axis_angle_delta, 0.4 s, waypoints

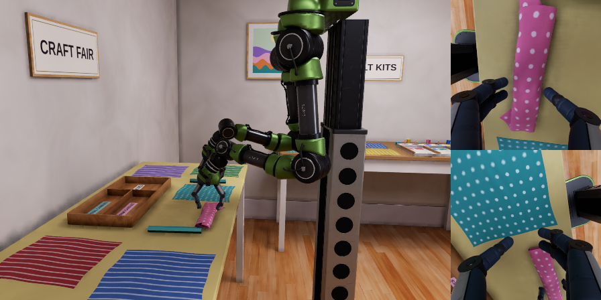R 400 -160 901, 0 1 -100, -97 26 0, 40, tips 0 -29 146, 12 28 147, -12 28 147. L 389 59 849, 0 0 -100, 100 -2 0, 58, tips 0 38 145, 12 -37 146, -12 -37 146. Base. Camera 232 1443 1326, 7 -98 -18, -100 -7 1

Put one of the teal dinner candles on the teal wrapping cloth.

right position: 0.0 0.0 0.0; gripper: 4.0; thumb: 0.0 0.0 0.0; index: 0.0 -0.1 0.0; middle: 0.0 0.0 0.0
left position: 1.8 2.6 2.4; rotation: 0.03 0.00 1.00 14.8; gripper: 5.7; thumb: 0.0 -0.1 0.0; index: 0.0 0.0 0.0; middle: 0.0 0.0 0.0
